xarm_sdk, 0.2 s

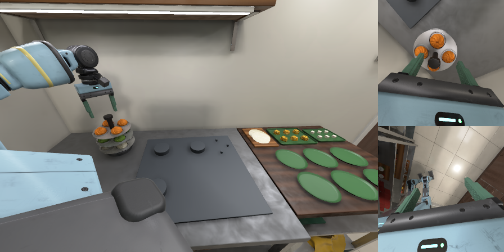R 314 -386 1153, 0 0 -100, 0 -100 0, 110. L 231 687 1079, 0 0 -100, -100 -10 0, 80. Base. Head 49 32. Camera 181 68 1312, 56 64 -52, 75 -66 0
right.set_servo_cartesian([314.4, -385.5, 1152.8, 180.0, 0.1, 0.0])
right.set_gripper_position(850)
left.set_servo_cartesian([231.3, 686.6, 1078.7, 179.8, 0.0, -84.5])
left.set_gripper_position(620)
base.move(0.0, 0.0, 0.0)
head.move(48.8, 31.6)

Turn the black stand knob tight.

right.set_servo_cartesian([314.0, -385.9, 1153.3, 180.0, 0.0, 0.0])
left.set_servo_cartesian([216.0, 645.1, 1083.0, 179.8, -0.3, -84.5])
base.move(-0.1, 0.1, 0.0)
